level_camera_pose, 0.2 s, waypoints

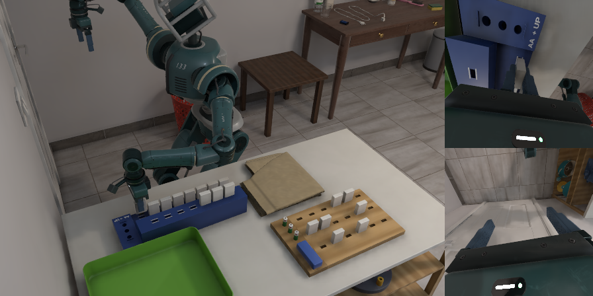R -575 724 1665, 0 100 0, 56 0 -83, 110. L -286 1054 1033, 0 100 0, -45 0 89, 15. Base. Camera 1141, 0 61 79, 100 0 0
R356681666500600500556500417110 L429763508500600500455500589015 B500500500

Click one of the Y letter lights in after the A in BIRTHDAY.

L429766508500600501455499589001
